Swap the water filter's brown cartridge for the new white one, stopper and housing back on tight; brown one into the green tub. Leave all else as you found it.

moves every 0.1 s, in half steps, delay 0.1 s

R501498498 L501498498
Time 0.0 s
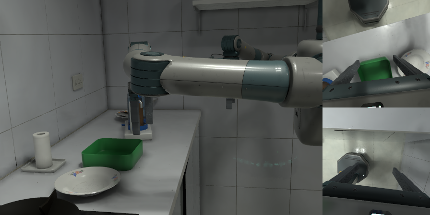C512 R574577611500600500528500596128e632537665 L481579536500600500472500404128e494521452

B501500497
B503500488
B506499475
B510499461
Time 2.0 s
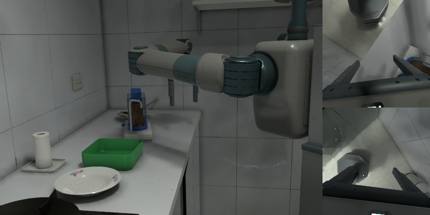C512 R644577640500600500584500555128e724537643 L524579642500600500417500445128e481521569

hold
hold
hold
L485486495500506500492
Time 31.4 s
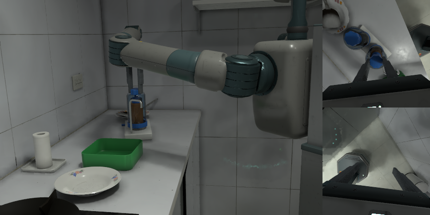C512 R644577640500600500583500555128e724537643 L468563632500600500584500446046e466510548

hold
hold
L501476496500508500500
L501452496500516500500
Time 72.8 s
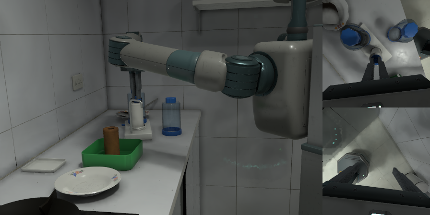C512 R644577640500600500583500555128e723538643 L468570633500600500587499451015e466511548

L501534496e498512502
L502536498e498516502
L502532498
hold
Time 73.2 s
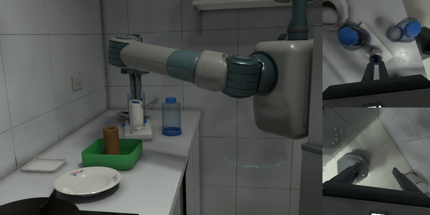C512 R644577640500600500583500555128e723538643 L468572632500600500587500451015e465511547

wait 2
L502518498
L502510498
L502504498
L502496498
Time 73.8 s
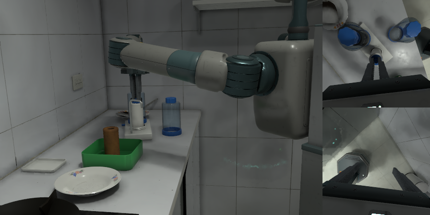C512 R644577640500600500583500555128e723538643 L468572633500600500587500451015e465512548

hold
hold
hold
L501496496500500500520
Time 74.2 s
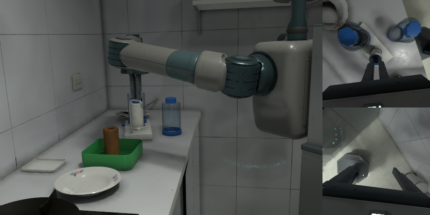C512 R644577640500600500583500555128e723538643 L468572633500600500587500451015e465512547

hold
hold
hold
L500496498
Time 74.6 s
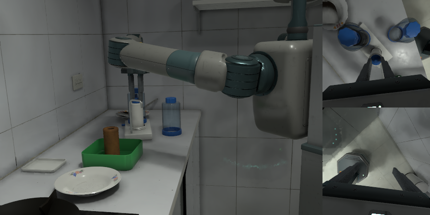C512 R644577640500600500583500555128e723537643 L468572633500600500587500451035e465511547

L502482498500504500500
L508468498500510500506
L533454501500518500500
L562450502500524500508
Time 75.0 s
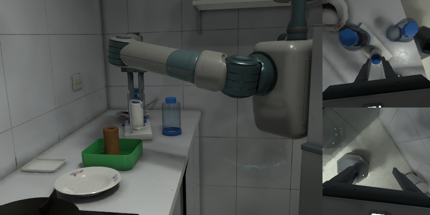C512 R644577640500600500583500555128e723537643 L469568633500600500585500448041e466510548

L594460505500528500500
L612474507500530500508e522480526
L625486509500530500500
L627492508500530500507
